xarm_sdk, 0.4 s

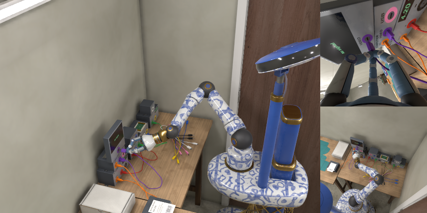R 644 154 1034, 86 38 -33, -49 54 -68, 0, tips 0 -7 145, 6 1 148, -6 1 148. Base. Camera 140 1453 2189, 20 -82 -54, -98 -21 -4
arm.set_servo_cartesian([644.2, 154.3, 1034.0, -115.6, 40.8, -83.6])
arm.set_gripper_position(0)
arm.move_thumb(0.0, -7.2, 145.1)
arm.move_index(6.2, 1.1, 147.6)
arm.move_middle(-5.8, 1.1, 148.1)
base.move(0.0, 0.0, 0.0)

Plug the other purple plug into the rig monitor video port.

arm.set_servo_cartesian([647.5, 152.5, 1033.2, -111.7, 49.8, -81.0])
arm.set_gripper_position(45)
arm.move_thumb(0.0, 3.3, 139.3)
arm.move_index(-13.7, -7.9, 133.9)
arm.move_middle(15.3, -8.7, 133.4)
base.move(-0.2, -0.1, 0.0)
